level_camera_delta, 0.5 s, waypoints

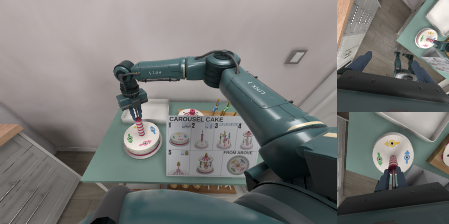R -145 356 380, 0 100 0, 82 0 58, 19. L -453 18 196, 0 100 0, 93 0 37, 110. Base. Head -22 41. Camera 556, 0 66 75, 100 0 0

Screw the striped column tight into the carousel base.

R501500500500443500487 L500499500 B500500500
